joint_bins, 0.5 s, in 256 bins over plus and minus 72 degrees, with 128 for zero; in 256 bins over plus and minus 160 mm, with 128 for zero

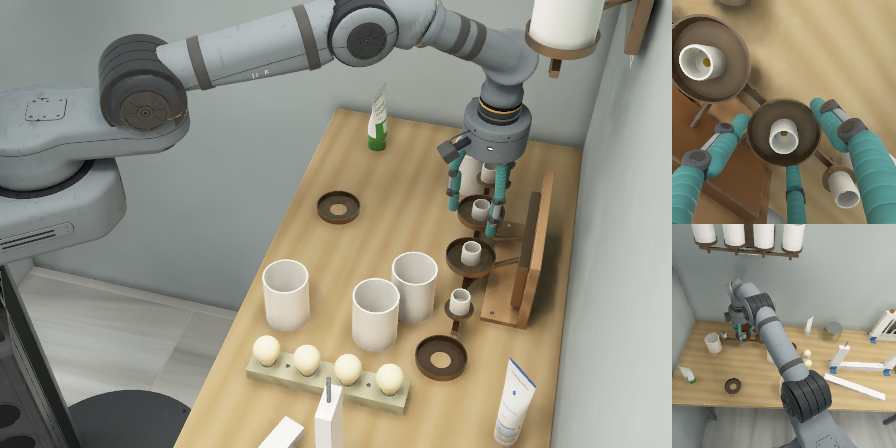R joints 14 -6 73 47 -20 72 -79, 709 -114 82, -1 0 -100, -77 64 1, 77. Torso joints 801. Camera 120 -940 1010, 26 67 -70, 93 -37 0

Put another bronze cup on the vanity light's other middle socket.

128 128 129 127 128 127 128 180 128
